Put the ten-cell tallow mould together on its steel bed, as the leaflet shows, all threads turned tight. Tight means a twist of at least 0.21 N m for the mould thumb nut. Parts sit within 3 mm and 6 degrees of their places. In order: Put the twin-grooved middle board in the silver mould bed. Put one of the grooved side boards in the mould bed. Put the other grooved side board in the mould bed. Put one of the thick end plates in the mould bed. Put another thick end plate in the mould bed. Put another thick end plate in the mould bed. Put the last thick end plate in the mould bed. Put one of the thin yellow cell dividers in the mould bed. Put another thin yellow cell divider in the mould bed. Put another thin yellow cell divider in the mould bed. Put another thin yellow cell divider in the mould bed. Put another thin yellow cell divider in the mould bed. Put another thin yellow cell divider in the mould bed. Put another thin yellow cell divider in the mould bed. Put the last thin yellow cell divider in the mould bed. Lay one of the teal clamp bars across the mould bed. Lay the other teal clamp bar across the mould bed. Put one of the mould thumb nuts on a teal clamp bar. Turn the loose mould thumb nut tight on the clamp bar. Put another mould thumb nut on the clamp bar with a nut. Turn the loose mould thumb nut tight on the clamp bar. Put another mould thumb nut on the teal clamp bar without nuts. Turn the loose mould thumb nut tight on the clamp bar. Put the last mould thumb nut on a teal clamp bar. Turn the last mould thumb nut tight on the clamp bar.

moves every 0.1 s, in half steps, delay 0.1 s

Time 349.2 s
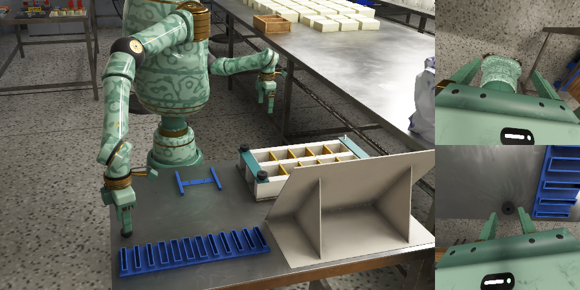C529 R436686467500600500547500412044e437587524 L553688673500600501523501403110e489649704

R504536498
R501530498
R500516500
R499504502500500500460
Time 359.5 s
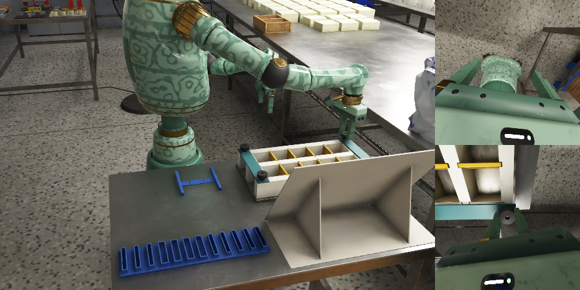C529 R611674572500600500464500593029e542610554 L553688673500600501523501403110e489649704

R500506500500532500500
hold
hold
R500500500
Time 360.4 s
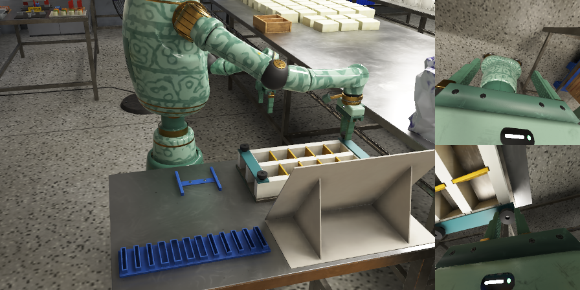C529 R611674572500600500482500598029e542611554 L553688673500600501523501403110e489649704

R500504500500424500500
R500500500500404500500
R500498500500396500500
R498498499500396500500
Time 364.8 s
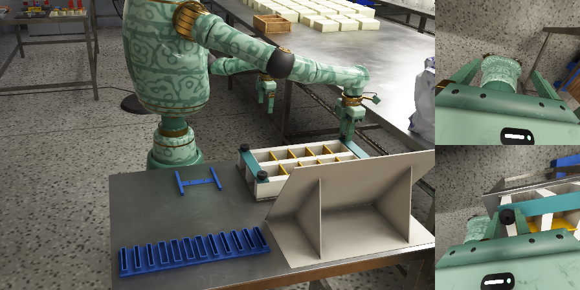C529 R611675573500600500517500401030e545601552 L553689673500600501523501403110e489649704

R500498500498606499500
R500498500498606499500
R500498500500606500500
R500498500500606500500
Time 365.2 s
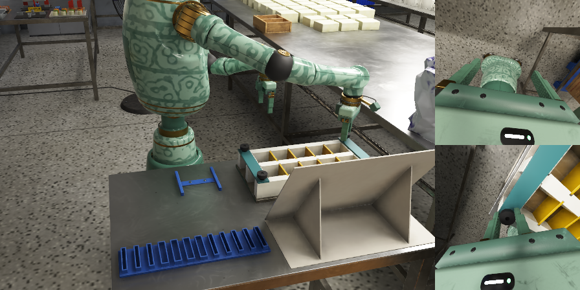C529 R611675573500600500439500420030e544603552 L553689673500600501523501403110e489649704

R500498500500606500500
R500498500500606500500
R500498500500606500500
R500498500500606500500
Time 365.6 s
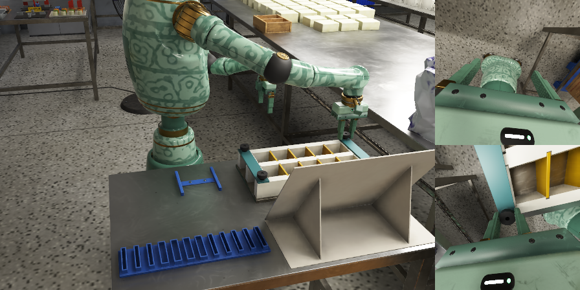C529 R611675572500600500401500490030e543606552 L553689673500600501523501403110e489649704

R500498500500606500500
R500498500500606500500
R500498500500606500500
R500498500500602500500e496516507
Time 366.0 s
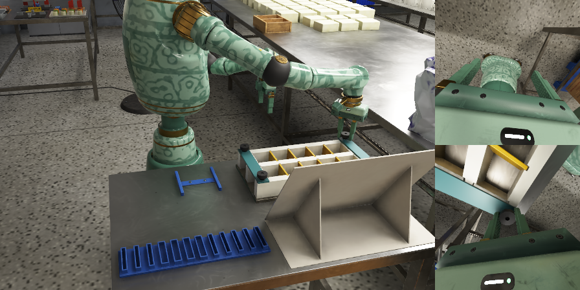C529 R611675572500600500425500566030e543608553 L553689673500600501523501403110e489649704

R500498500500582500500
R500498500500558500500
R500498500500532500500
hold
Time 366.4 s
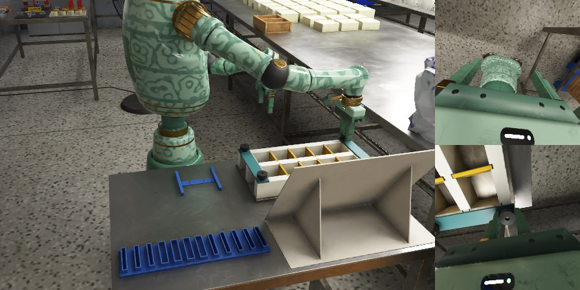C529 R611675572500600499478501598029e542610554 L553689673500600501523501403110e489649704

hold
R500498500500476500513
R500496500500450500500
R500498500500424500500
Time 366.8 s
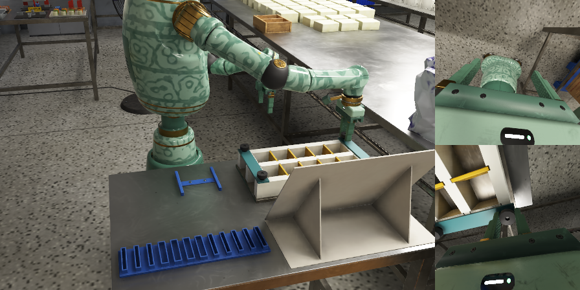C529 R611675572500600499476501597038e542610554 L553689673500600501523501403110e489649704

R500500500500404500500
R498498499500396500500
R497498500500394500500
R499498502500394500500
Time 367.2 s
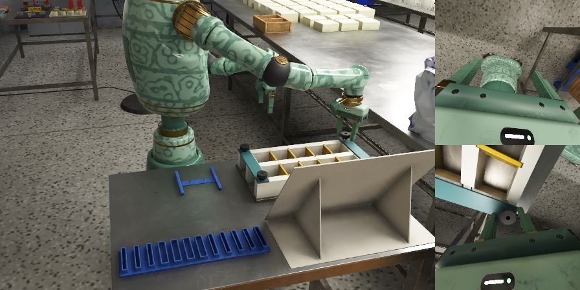C529 R612675572500600500420501560042e543608553 L553689673500600501523501403110e489649704

R499498502500394500500
R499498502500394500500
R498498499500394500500
R498498499500394500500
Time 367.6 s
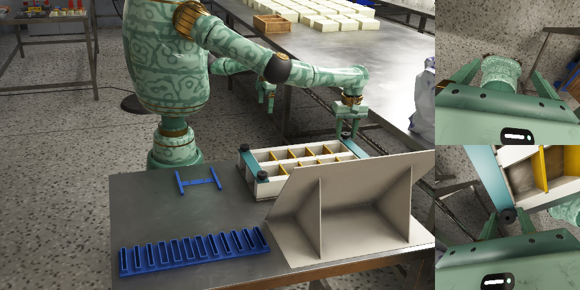C529 R611675573500600500402500483042e543605552 L553689673500600501523501403110e489649704

R500498500500394500500
R500500500500394500500
R497498500500394500500
R497498500500394500500
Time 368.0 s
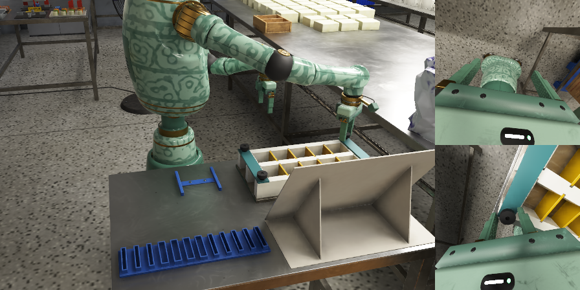C529 R611675572500600500445500416042e544603552 L553689673500600501523501403110e489649704

R500498500500394500500
R500498500500394500500
R500500500500394500500
R500500500500396500500
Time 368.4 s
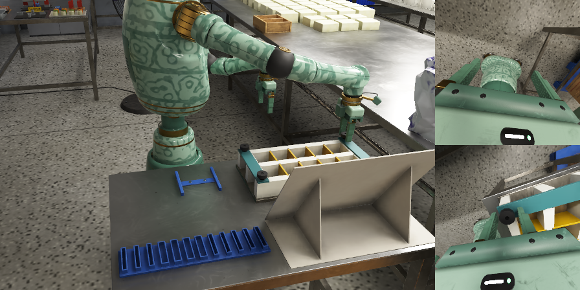C529 R611675572500600500524500403042e545601552 L553689673500600501523501403110e489649704

R499498502500396500500
R500498500500394500500
R498498499500394500500
R498500499500394500500
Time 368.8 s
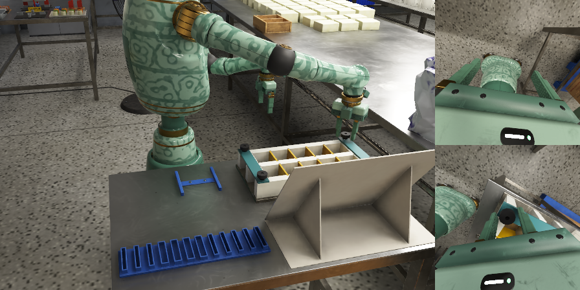C529 R611675572500600500587500451042e545599552 L553689673500600501523501403110e489649704

R500498500500394500500
R499498502502394501500
R499500502500394500500
R500498500500394500500
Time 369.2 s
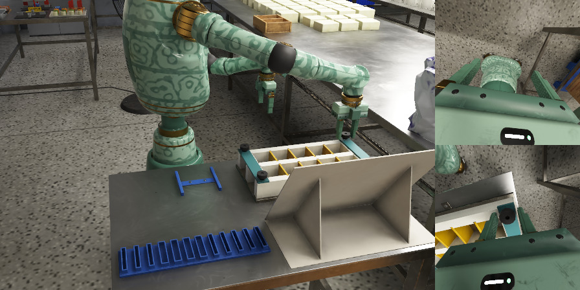C529 R611675572500600500595500530042e546597552 L553689673500600501523501403110e489649704

R500498500499398502500
R500500500500418500500
R500498500500444500478
R498498499500490500500
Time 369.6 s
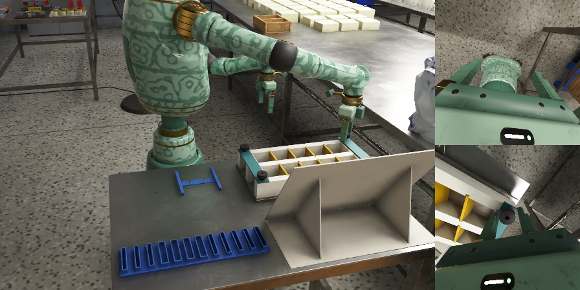C529 R612675572500600500550500587042e546596552 L553689673500600501523501403110e489649704

R498498499500538500500
R498498499500574500500
R498498499500596500500e497512497
R498498499500604500500
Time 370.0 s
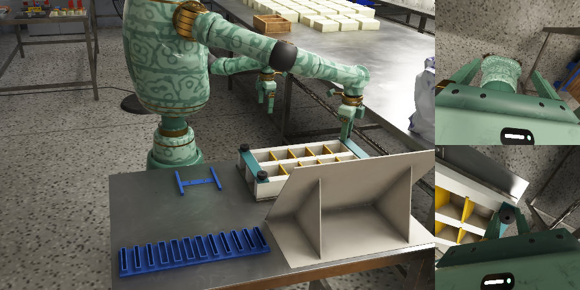C529 R611675572500600500567500575030e546596552 L553689673500600501523501403110e489649704

R497498500500606500500
R499498502500608500500
R500498500500606500500
R500498500500606500500
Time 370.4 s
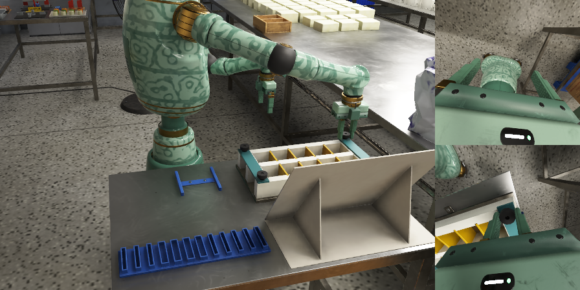C529 R611675572500600500600500503030e546598552 L553688673500600501523501403110e489649704

R500498500500606500500
R500498500500606500500
R500498500500606500500
R500498500500606500500
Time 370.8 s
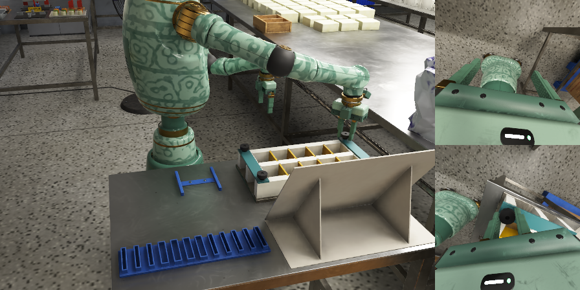C529 R611675572500600500570500429030e545600551 L553688673500600501523501403110e489649704

R500498500500606500500
R500498500500606500500
R500498500500606500500
R500498500500606500500
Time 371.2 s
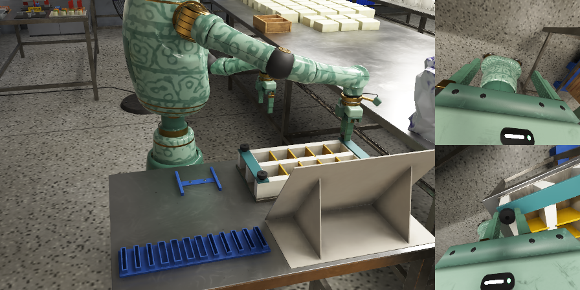C529 R611675573500600500496500400030e544601551 L553689673500600501523501403110e489649704

R501498498500606500500
R501498498500606500500
R501498498500606500500
R501498498500606500500
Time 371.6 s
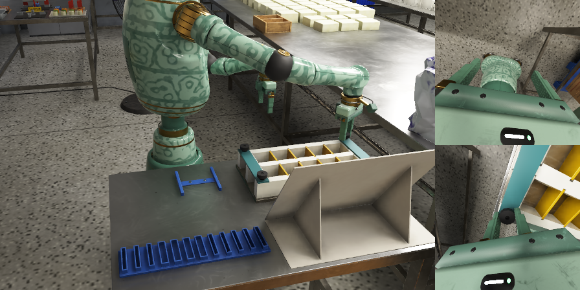C529 R611675573500600500425500434030e544603552 L553689673500600501523501403110e489649704

R501498498500606500500
R501498498500606500500e496516505
R500498497500606500500
R500498497500606500500
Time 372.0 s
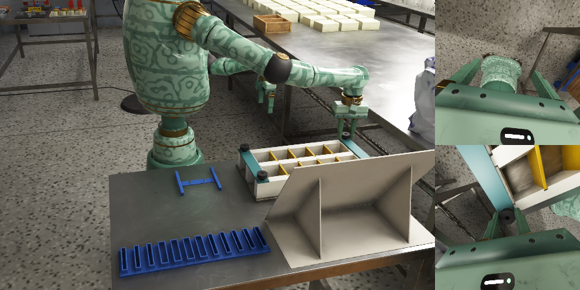C529 R611675573500600500401500510030e543606552 L553689673500600501523501403110e489649704

R500498497500606500500
R500498497500606500500
R500498497500602500500
R498498499500584500500
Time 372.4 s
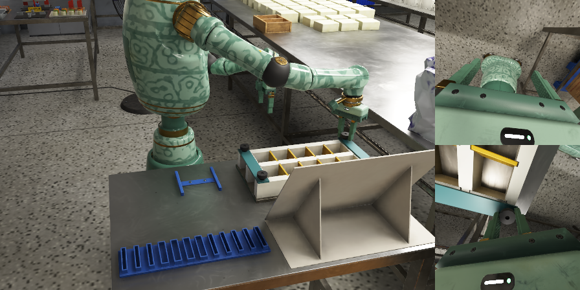C529 R612675573500600500439500580030e543609553 L553689673500600501523501403110e489649704

R498498499500560500500
R498498499500532500500
hold
hold
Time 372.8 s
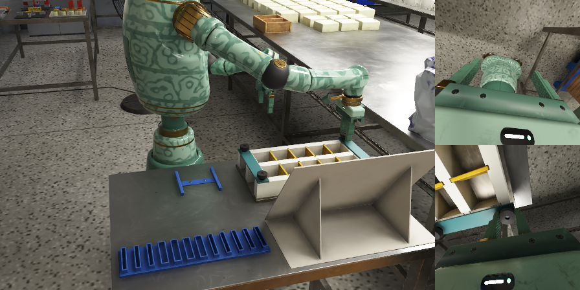C529 R612675572500600500482500598030e542610554 L553689673500600501523501403110e489649704

R498498499500476500512
R498498499500450500500
R498498499500424500500
R500498500500404500500
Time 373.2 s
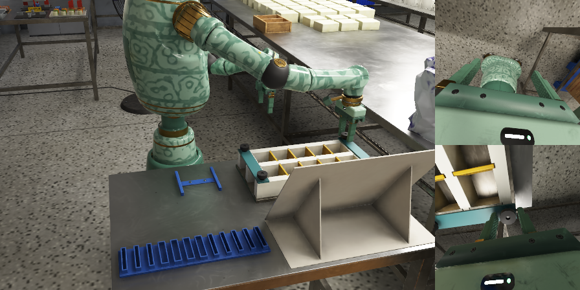C529 R611675572500600500465500594042e542610553 L553689673500600501523501403110e489649704

R499498502500396500500
R499498502500394500500
R499496502500394500500
R500498500500394500500
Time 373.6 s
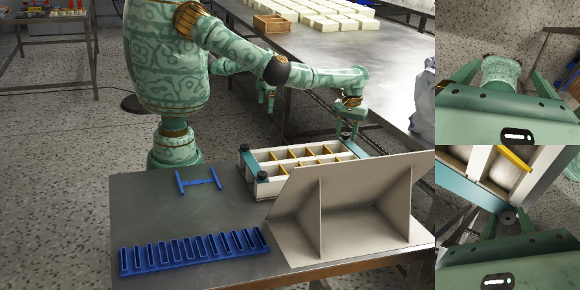C529 R611675572500600500409500542042e543607552 L553689673500600501523501403110e489649704

R500498500500394500500
R498498499500394500500
R497498500500394500500
R499500502500394500500
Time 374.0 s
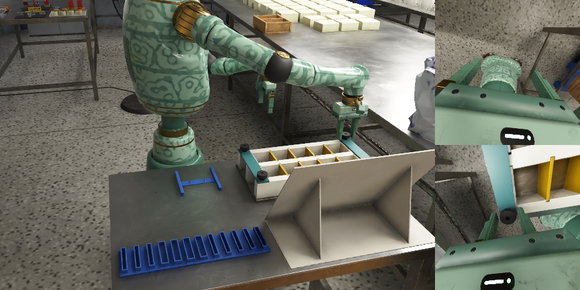C529 R611675572500600500407500463042e544604552 L553689673500600501523501403110e489649704

R500498500500394500500
R500498500500396500500
R500498500501394498500
R499498502500394500500
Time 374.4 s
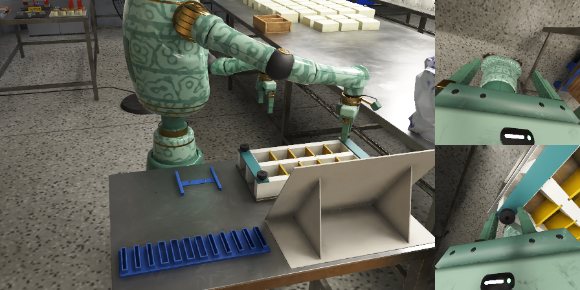C529 R611675572500600500463500407042e545602552 L553689673500600501523501403110e489649704

R497500500500394500500
R500498500500394500500
R498498499500396500500
R500500500500394500500
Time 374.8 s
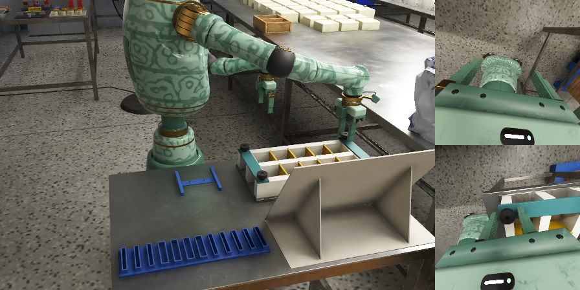C529 R611675572500600500543500410042e545600552 L553689673500600501523501403110e489649704

R500498500500394500500
R500498500500394500500
R500498500502394501500
R498498499502394501500
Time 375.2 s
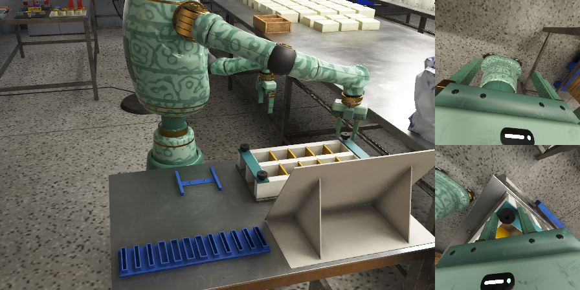C529 R611675572500600500595499470042e546598551 L553689673500600501523501403110e489649704

R497500500500394500500
R500500500500394500500
R500498500500394500500
R499498502500398500500
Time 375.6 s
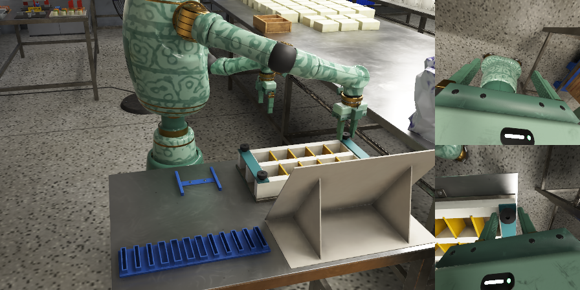C529 R611675572500600500587500549042e546597552 L553689673500600501523501403110e489649704

R500498500500418500500
R500498500500446500479
R500500500500492500500
R500500500500536500500
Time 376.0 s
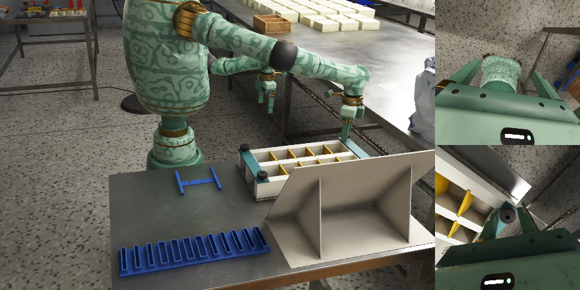C529 R611675572500600500542500591034e546595552 L553689673500600501523501403110e489649704

R498500499500572500500
R498500499500596500500
R498500499500606500500e496514499
R498500499500608500500
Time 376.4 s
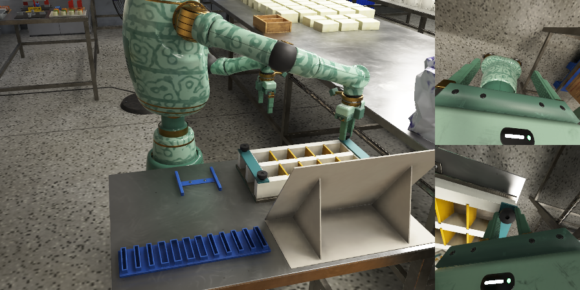C529 R611675572500600500580500560031e546596552 L553689673500600501523501403110e489649704

R498500499500606500500
R500500500500606500500
R500500500500606500500
R500500500500606500500
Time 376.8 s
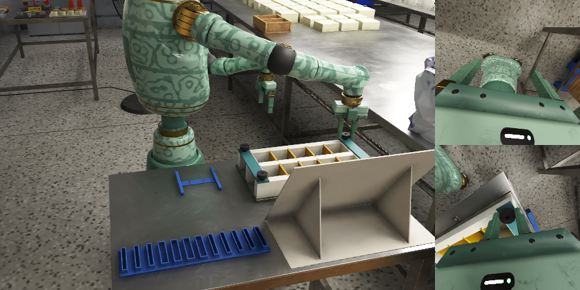C529 R611675572500600500598500482031e545599552 L553689673500600501523501403110e489649704

R500500500500606500500
R500500500500606500500
R500500500500606500500
R500500500500606500500
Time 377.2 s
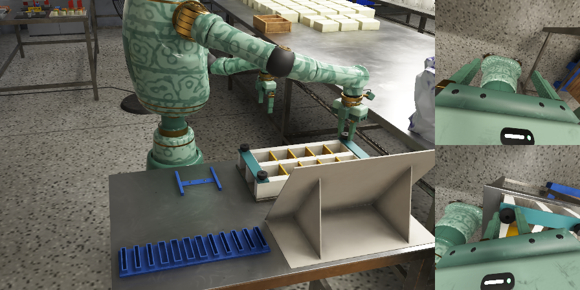C529 R611675572500600500554500416031e545600551 L553689673500600501523501403110e489649704

R500500500500606500500
R500500500500606500500
R501500498500606500500
R501500498500606500500
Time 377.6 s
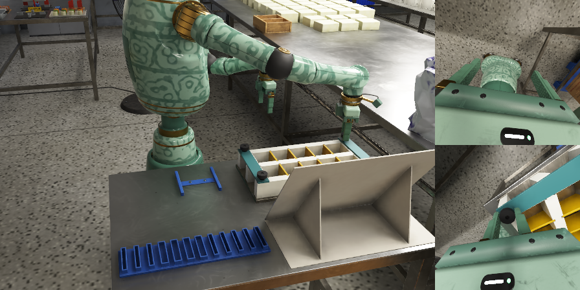C529 R611675573500600500476500403031e544602552 L553689673500600501523501403110e489649704

R501500498500606500500
R501500498500606500500
R501500498500606500500
R501500498500606500500
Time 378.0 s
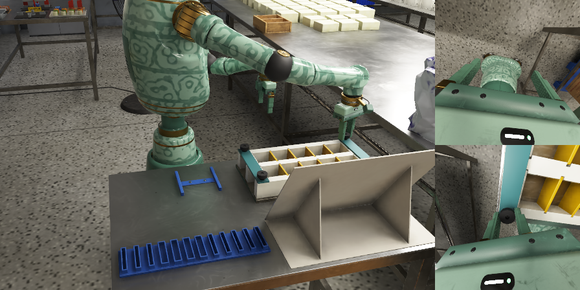C529 R611675573500600500413500451031e544604552 L553688673500600501523501403110e489649704

R501500498500606500500
R500500497500606500500
R500500497500606500500
R500500497500606500500e496518505
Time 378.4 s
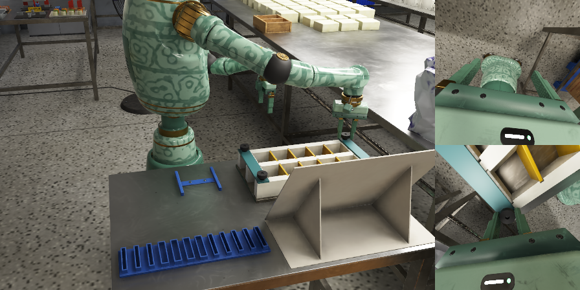C529 R611675573500600500405500530031e543606553 L553689673500600501523501403110e489649704

R500500497500606500500
R500500497500602500500
R500500497500582500500
R498500499500560500500
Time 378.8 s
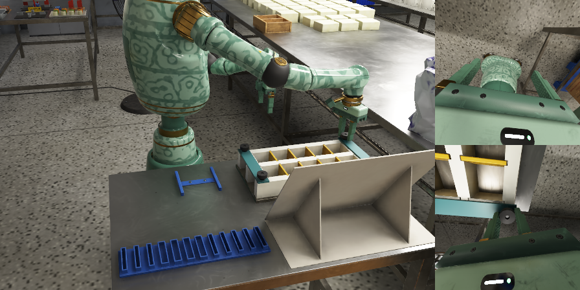C529 R612675573500600500456500590031e543609554 L553689673500600501523501403110e489649704

R498500499500532500500
R498500499500510500500
hold
hold
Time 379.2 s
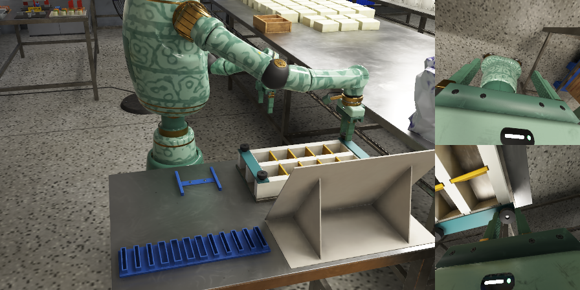C529 R612675572500600500483500599031e542610554 L553689673500600501523501403110e489649704

R498498499500476500511
R498498499500450500500
R500498500500424500500
R500498500500404500500
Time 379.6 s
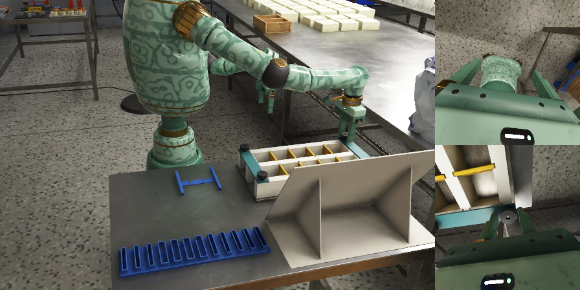C529 R611675572500600500465500594042e542610553 L553689673500600501523501403110e489649704

R499498502500396500500
R499498502500394500500
R499498502500394500500
R500498500500394500500
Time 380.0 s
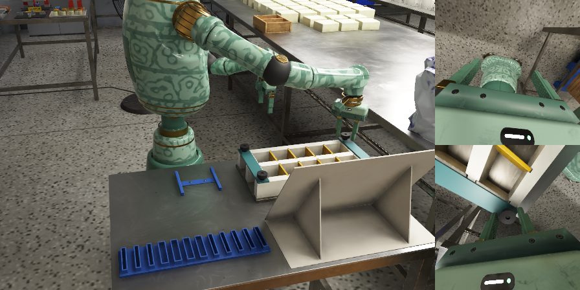C529 R611675572500600500410500543042e543607553 L553689673500600501523501403110e489649704

R500498500500394500500
R498498499500394500500
R498498499500394500500
R497498500500394500500
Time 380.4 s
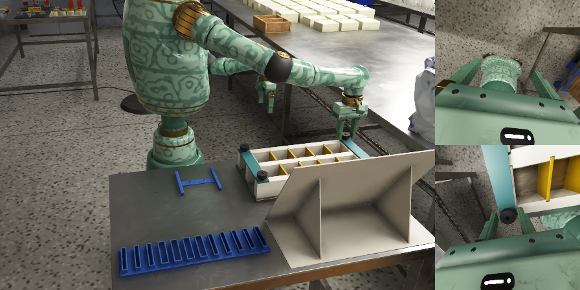C529 R611675572500600500407500463042e544604552 L553689673500600501523501403110e489649704

R499498502500394500500
R500498500500394500500
R500498500502394501500
R500498500502396501500
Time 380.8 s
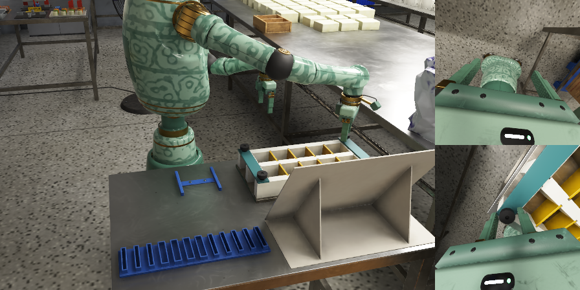C529 R611675572500600499464499407042e544602552 L553689673500600501523501403110e489649704

R499500502500396500500
R500500500501394498500
R498498499501394498500
R498498499500394500500
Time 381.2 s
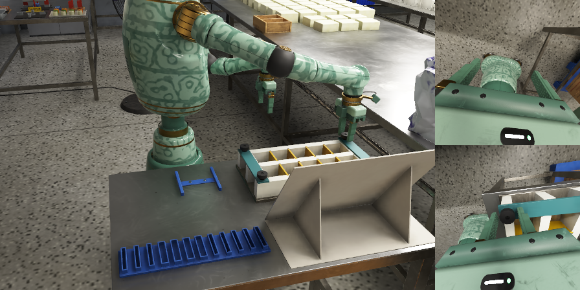C529 R611675572500600500543500410042e545600552 L553689673500600501523501403110e489649704

R500498500500394500500
R500500500500394500500
R499500502500394500500
R500498500500394500500
